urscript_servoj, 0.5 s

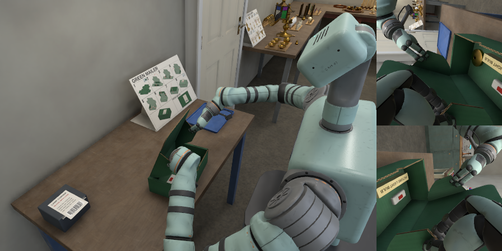R joints 38 62 -34 117 91 -47 -49, 494 -154 176, 64 15 -76, -10 99 11, 0, tips 14 24 103, 17 33 102, 4 33 103. L joints 38 33 -35 123 55 -76 -9, 475 35 176, 66 -2 -75, -10 99 -11, 0, tips 14 -23 103, 17 -32 102, 4 -32 102. Torso joints 255. Base. Camera 105 578 804, 39 -71 -58, -88 -48 0
servoj([0.6583, 1.0834, -0.6016, 2.0348, 1.5903, -0.8283, -0.8482]) # right
rq_move(255) # right
set_thumb([0.014, 0.024, 0.103]) # right
set_index([0.017, 0.033, 0.102]) # right
set_middle([0.004, 0.033, 0.103]) # right
servoj([0.6644, 0.5691, -0.6168, 2.1517, 0.9582, -1.3275, -0.1609]) # left
rq_move(255) # left
set_thumb([0.014, -0.023, 0.103]) # left
set_index([0.017, -0.032, 0.102]) # left
set_middle([0.004, -0.032, 0.102]) # left
set_torso([0.255])
set_base([0.000, 0.000, 0.0000])

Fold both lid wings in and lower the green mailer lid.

servoj([0.2692, 1.0127, -0.5587, 2.1167, 1.1710, -0.3515, -1.2879]) # right
set_thumb([0.018, 0.059, 0.085]) # right
set_index([0.013, 0.012, 0.087]) # right
set_middle([0.005, 0.026, 0.098]) # right
servoj([0.3249, 0.5129, -0.7589, 2.1897, 0.2052, -0.8816, -0.4079]) # left
set_thumb([0.018, -0.058, 0.085]) # left
set_index([0.013, -0.012, 0.086]) # left
set_middle([0.005, -0.025, 0.097]) # left
set_base([0.000, 0.000, -0.0001])
